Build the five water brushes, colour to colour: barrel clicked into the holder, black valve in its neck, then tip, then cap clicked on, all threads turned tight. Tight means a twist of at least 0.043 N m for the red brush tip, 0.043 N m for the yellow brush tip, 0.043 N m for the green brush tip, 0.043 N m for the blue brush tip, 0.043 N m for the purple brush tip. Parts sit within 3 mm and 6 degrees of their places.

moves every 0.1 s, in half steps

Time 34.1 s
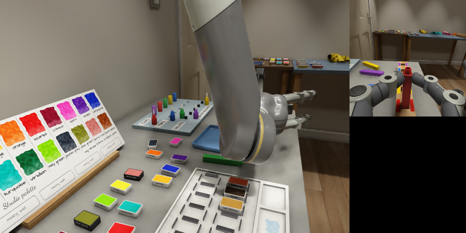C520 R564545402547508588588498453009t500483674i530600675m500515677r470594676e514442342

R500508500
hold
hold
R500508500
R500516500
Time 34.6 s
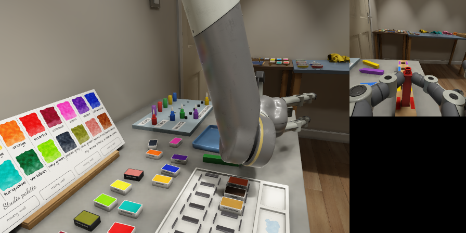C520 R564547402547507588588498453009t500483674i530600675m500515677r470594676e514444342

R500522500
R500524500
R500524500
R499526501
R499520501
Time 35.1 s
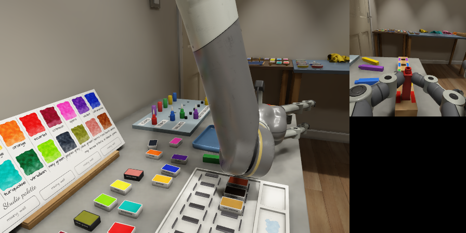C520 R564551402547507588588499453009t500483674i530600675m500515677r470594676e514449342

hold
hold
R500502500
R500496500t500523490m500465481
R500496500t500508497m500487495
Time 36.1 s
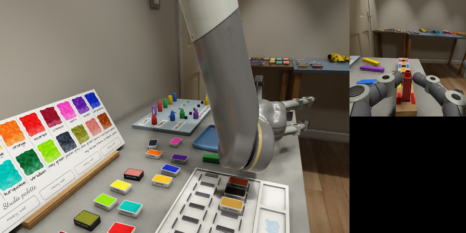C520 R563547400547508588588498453017t500479675i530600675m500519678r470594676e514446341

R489444476502500504500t500498500i500505497r500506498e508436497
R486428479502504513500t500497500i500514491m500504500r500515492
R482428472506510535500i500518488r500517491
R474438463511516559500t500497500i500517488r500516490
R465462455516522574500t500498501i500512491r500514490
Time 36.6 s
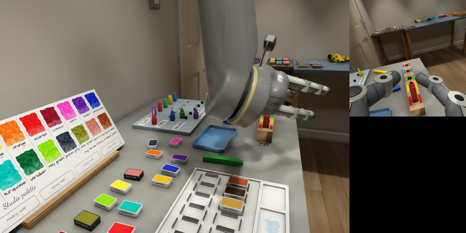C520 R558530392550520584579530446025t500475675i530619662m500523678r470613666e520421342

R461488451516528580500i500506494r500512491e532432518
R457506447518534581500i500504497r500509493e525452520
R454512444519538580500i500504496e520464513
R451518441517540576500r500502498e517472511
R449520440516542574500i500502498e514476508
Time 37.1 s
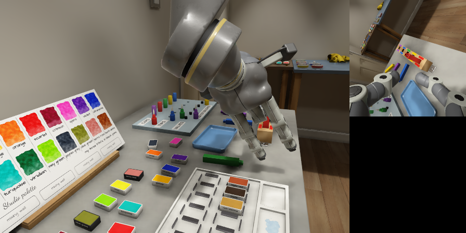C520 R545533376551546573514579440026t500474676i530624657m500524678r470624658e527407345

R444520440516548574500e513478509
R442520439516552572500e512482508
R438518438514554567500
R436516436513558566500
R436514436513562563500
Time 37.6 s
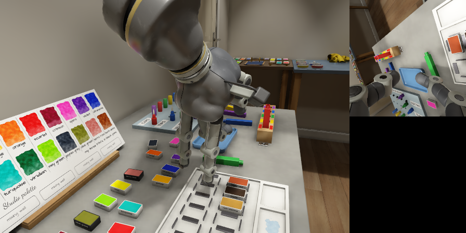C520 R528539358546569556436569467026t500474676i530625657m500524678r470625657e530402346

R434512436511564562500
R429508435511566559500
R429506435508570556500e507490501
R429504435505572554500e506490503
R426500435504574549500e507490498
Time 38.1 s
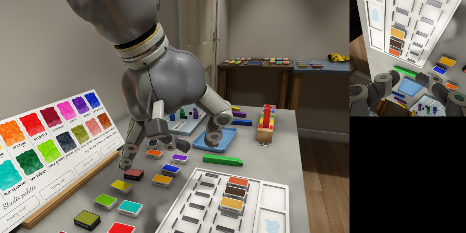C520 R508541339534587536407525529026t500474676i530625657m500524678r470625657e532399344

R425494434502576548500e507490495
R425492434499578545500
R424490435496578540500
R424488438493580537500
R424486438490582534500
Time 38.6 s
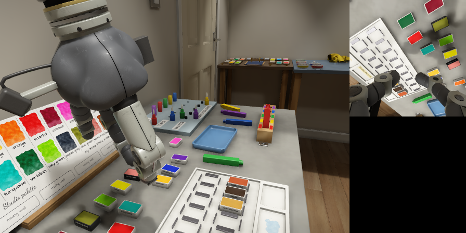C520 R486538320517597514450496587026t500474676i530625657m500524678r470625657e533397341

R428488442489580530500
R443498456490562523500
R462508471494542516500
R484508485498522509500
hold
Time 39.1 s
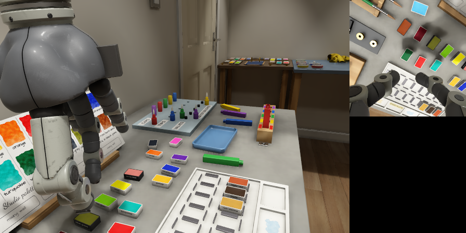C520 R475538311506600504492497600026t500474676i530625657m500524678r470625657e533398338

R501500501
R500500503499498501500
hold
hold
hold
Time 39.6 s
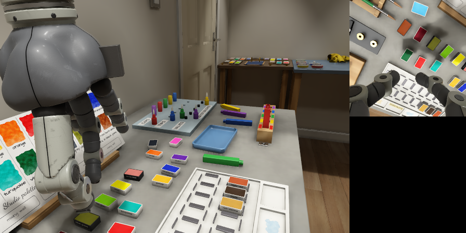C520 R475538311505600503492497600026t500474676i530625657m500524678r470625657e533397338

B500500506
B500500516
B500500528
R501500496 B500500539
B500500549
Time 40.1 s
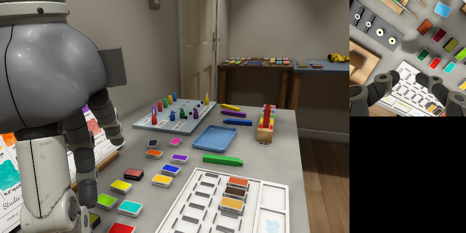C520 R479538296505600503482498598026t500474676i530625657m500524678r470625657e534397331

B500500557
R502500499 B500500563
B500500569
B500500573
B500500576
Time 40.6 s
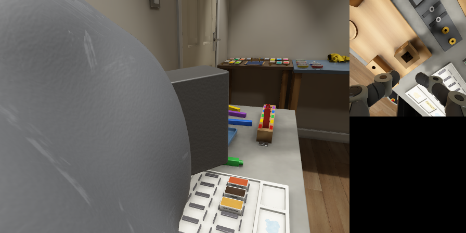C520 R495538260504600505457497590026t500474676i530625657m500524678r470625657e539397308

B500500577
B500500576
B500500573
B500500568
B500500561
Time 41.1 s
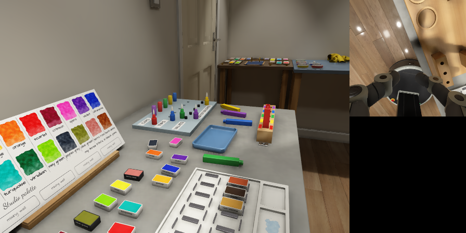C520 R523538227502600506434497575026t500474676i530625657m500524678r470625657e552397285

B500500554
B500500545
B500500536
B500500525
R498500502 B500500514
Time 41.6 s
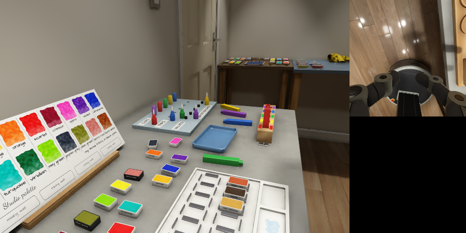C520 R540538213501600506424497565026t500474676i530625657m500524678r470625657e562397274

R496500502 B497500504
B486500499
B471500499
B458500499
B449500500
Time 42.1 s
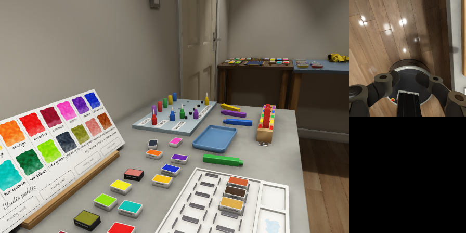C520 R551538223502600506424497565026t500474676i530625657m500524678r470625657e570398281

B447500500
B451500500
B460500500
B473500500
hold
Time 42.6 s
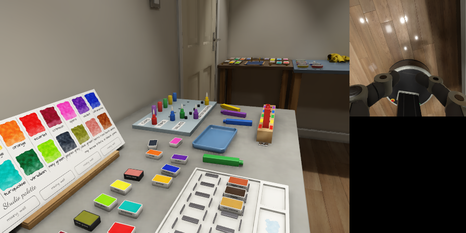C520 R567538237501600505424497565026t500474676i530625657m500524678r470625657e588397297

B499500497
B501500491
B500500485
B500500479
R498500502 B500500474
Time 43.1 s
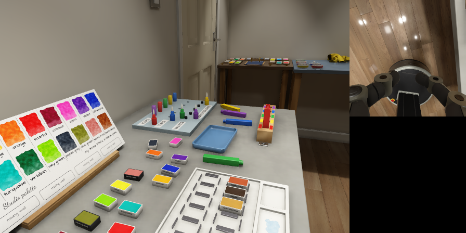C520 R560538241502600506427497569026t500474676i530625657m500524678r470625657e586397299

B500500468
B500500462
B500500457
B500500452
R498500500 B500500448
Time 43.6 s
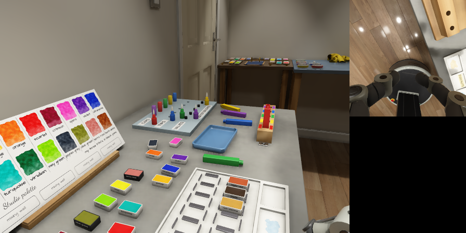C520 R541538258503600505439497579026t500474676i530625657m500524678r470625657e577397310

B500500443
B500500439
B500500434
B500500431
B500500428
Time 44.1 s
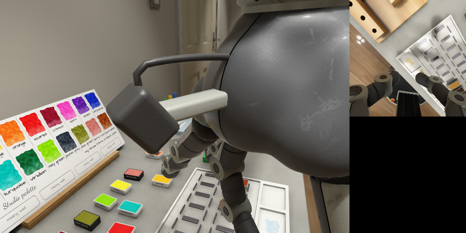C520 R518538289504600505461497592026t500474676i530625657m500524678r470625657e566397330

B500500425
B500500423
R499500503 B500500420
R500500503500502500500 B500500418
Re497502508 B500500418
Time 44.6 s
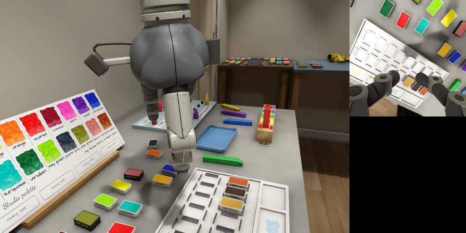C520 R502538333505600503491497600026t500474676i530625657m500524678r470625657e560398358

B500500417
B500500416
B500500415
B500500416
B500500417
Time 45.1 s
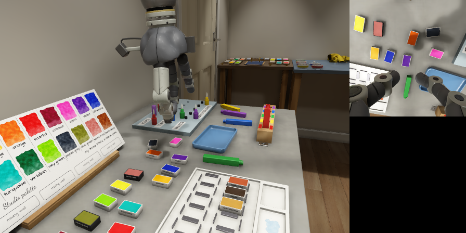C520 R500538383506600501524497597026t500474676i530625657m500524678r470625657e563398388

B500500419
B500500421
B500500423
B500500425
R500498498 B500500428
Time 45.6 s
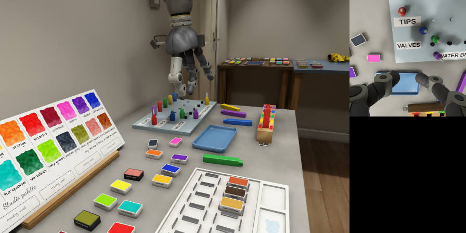C520 R513538427506600499551497586026t500474676i530625657m500524678r470625657e574398414

B500500432
B500500435
B500500439
B500500444
B500500448
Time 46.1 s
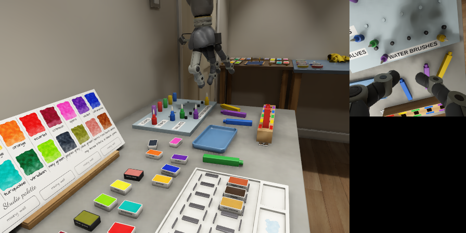C520 R531538458506600498570498571026t500474676i530625657m500524678r470625657e589398431

B500500453
B500500458
R500500498 B500500464
R500500498500498500500 B500500469
R498500498 B500500475
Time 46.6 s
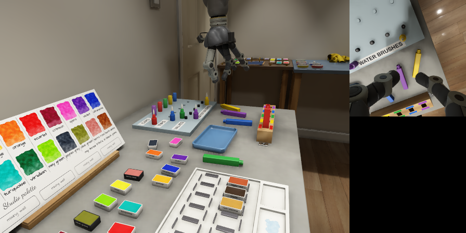C520 R546538474505600497579498561026t500474676i530625657m500524678r470625657e600398440

B500500480
B500500486
R499500498 B500500492
hold
hold
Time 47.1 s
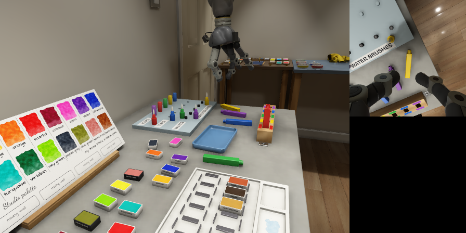C520 R550538478505600497581498558026t500474676i530625657m500524678r470625657e604398443

hold
R500508500e500508500
R500522500e500524500
R500538500e500538500
R500546500e500544500
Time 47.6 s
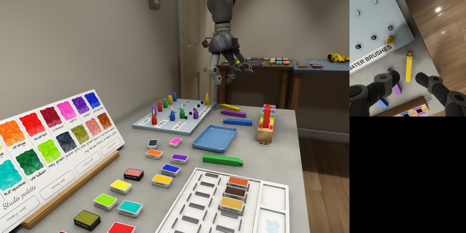C520 R550545478505600497581498558026t500474676i530625657m500524678r470625657e603403443

R500544500e500544500
R500534500e502536499
R500518500e502520499
Re502506499
R502500501
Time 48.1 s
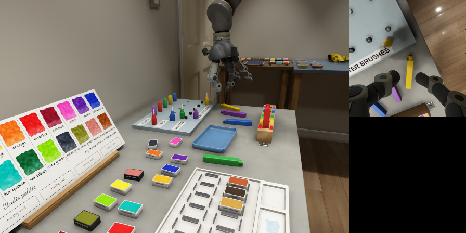C520 R550551478505600497581498558026t500474676i530625657m500524678r470625657e604410443

hold
hold
R500502500
R502510501500502500500
R507520504
R508524506500502500500
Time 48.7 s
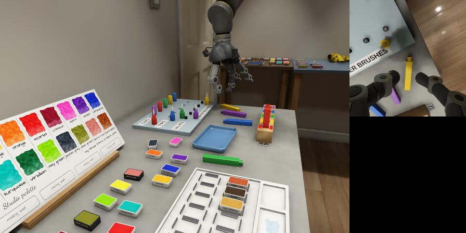C520 R551553478505600497582498558026t500474676i530625657m500524678r470625657e603412444

R508522506
hold
R502504501
hold
R500500500
R500502500
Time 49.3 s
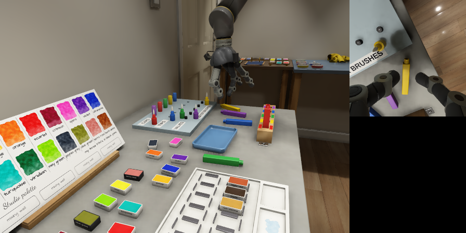C520 R552556479505600497582498557026t500474676i530625657m500524678r470625657e603413445

R500514500
R498528501
R498538501
R498542501t500503500m500497500
R500532500t500507498i500498502m500491497r500498502
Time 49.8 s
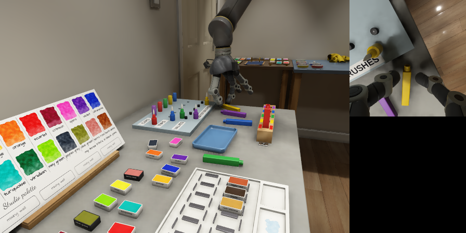C520 R551565479505600497582498557024t500475676i530625657m500522678r470625657e600418447

R500520500t500503500i500501500m500497500r500501500
Rt500509497i500497502m500488496r500497502
R502502499t500499500i500500499m500502501r500500499
Rt500498501i500501499r500501499
Ri500503497m500505502r500503497
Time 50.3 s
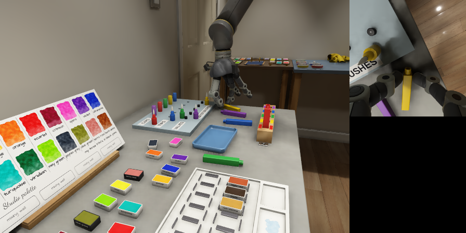C520 R552566479505600497582498557016t500479675i530621661m500519677r470621661e599420448

Rt500497501i500503497r500503497
Rt500502501i500504496m500498501r500504497
Rt500503500m500496500
Rt500504501m500495500
Rt500504500m500495500
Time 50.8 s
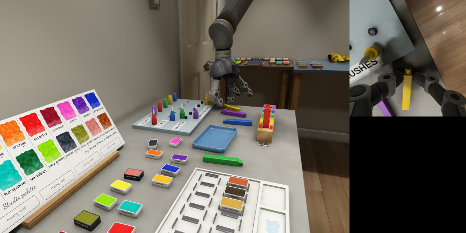C520 R551566479505600497582498557014t500481676i530620661m500518678r470624657e599420448

R501498502t500504498i500504496m500492497
R502482501t500516493i500501499m500474488r500495505
R505460496498498501500t500527486i500498502m500459475r500493506
R521438481489486499500t500530484i500495504m500455471r500493506
R542428466480472496500t500530484i500493505r500492506
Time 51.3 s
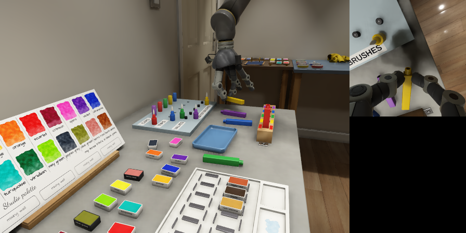C520 R555556476506600492578500563009t500483675i530616665m500515677r470618663e604414446

R558438449468458499500i500493505r500492506e571470514
R565452437459448504500i500493505r500492506e577488527
R566464428453444510500i500493505r500492505e576500531
R559468420449444517500r500492505e575510534
R551468414447444526500i500498501r500493504e578520537
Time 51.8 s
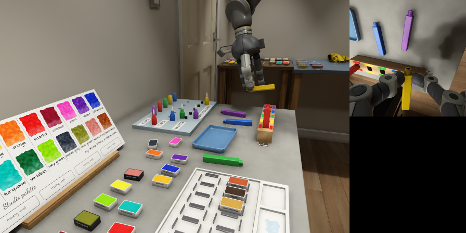C520 R571544456509591459537536586009t500483675i530606671m500515677r470606671e624410451

R545466413446444537500i500501499r500493504e583530540
R537462414445448548500e590540542
R525460417446454556500r500495502e592550541
R514460423451460565500e596562540
R506460429457466571500r500497501e601574537
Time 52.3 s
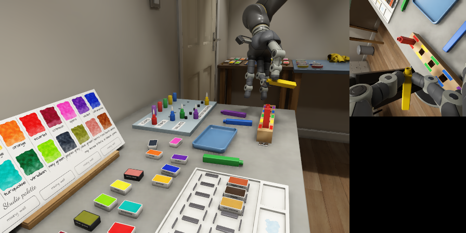C520 R578533433495564424470572563009t500483675i530603673m500515677r470598675e648420461

R501460439460474577500r500496502e604588534
R495464447463480580500e598604529
R488470460469488584500e598618521
R484478469474494587500e596636513
R485492479481502583500e584640502
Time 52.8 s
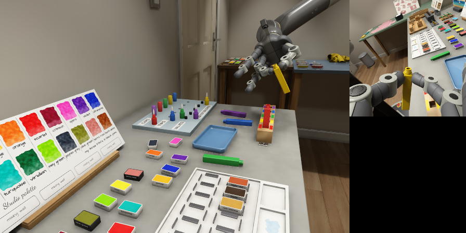C520 R575524421471527408415538538009t500483675i530603673m500515677r470595677e675448468

R484510488485508575500e559632495
R484542494491508561500
R487572498495508545500e511608495
R493574498497506526500e500584494
R499560498499504511500e496552495
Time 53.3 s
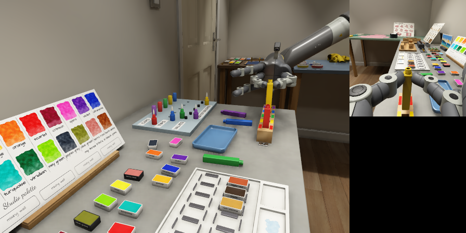C520 R572537420458505409409501542009t500483675i530603673m500515677r470595677e683480466

R502534499
R500512500
hold
hold
R502506499504506499500
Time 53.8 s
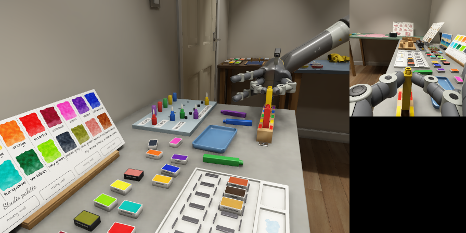C520 R572541420457505410410500543009t500483675i530603673m500515677r470595677e682483466

R504514501506510500500
R504516501504508501500
R502516499
R500516500
R500514500
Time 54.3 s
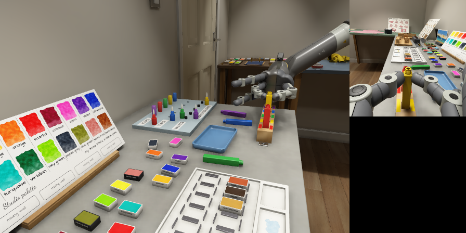C520 R573545420453507412412499547009t500483675i530603673m500515677r470595677e685484464

hold
hold
hold
R500508500
R500516500
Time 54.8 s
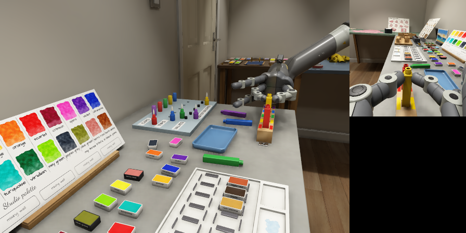C520 R573547420453507412412499547009t500483674i530603673m500515677r470595677e685485464

R500522500
R500526500
R500524500
R500526500
R500520500
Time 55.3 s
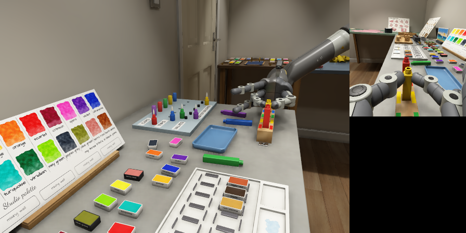C520 R572551420453506412412499547009t500483674i530603673m500515677r470595677e683488464

hold
hold
R501504502
R501496502t500522490i500504498m500464480
Rt500508497i500501499m500487495
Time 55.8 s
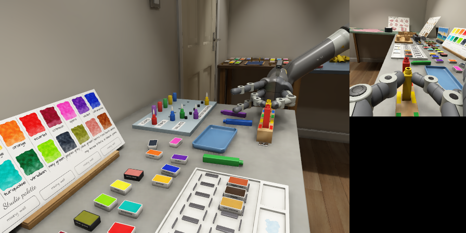C520 R573551420453507412412499547009t500483675i530604673m500515677r470595677e683488464

R501496502500498500500t500499500i500499500m500501500
Rt500498500i500499501m500502500
R501494502500502500500t500497500m500502500
R507482510t500496500m500503500
R510466518502498499500t500495500i500510493m500505500r500515492
